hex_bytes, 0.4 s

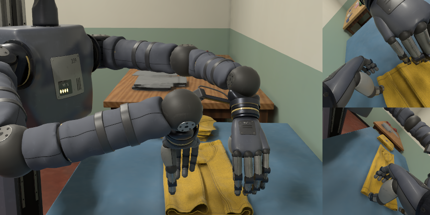R 23 357 838, 0 99 11, 3 -11 99, 46, tips 15 17 125, 21 77 125, 4 77 126, -13 78 122, -28 80 109. L 165 366 848, -1 100 5, 3 -5 100, 46, tips 15 -16 124, 21 -77 125, 4 -77 125, -13 -78 122, -28 -79 110. Base. Camera 438, 0 23 97, 100 0 0

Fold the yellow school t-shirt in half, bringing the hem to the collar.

7F180584F80080080085F8008008008008008008008008008008008008008008007F97E583F800800800857800800800800800800800800800800800800800800800800800800
